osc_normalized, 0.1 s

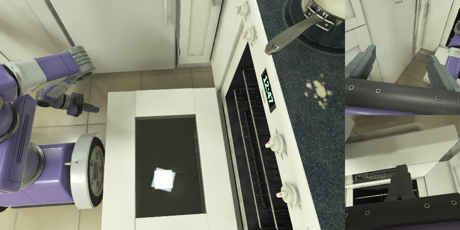R 249 -282 342, 1 -72 -69, 100 1 0, 0. L 364 40 760, 50 -85 -17, -86 -47 -19, 94. Camera -251 -621 1363, 40 -2 -92, -6 -100 -1

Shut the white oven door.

[0.004, 0.009, -0.093, 0.029, -0.001, -0.001, 1.00, 0.000, 0.000, 0.000, 0.000, 0.000, 0.000, -1.00]
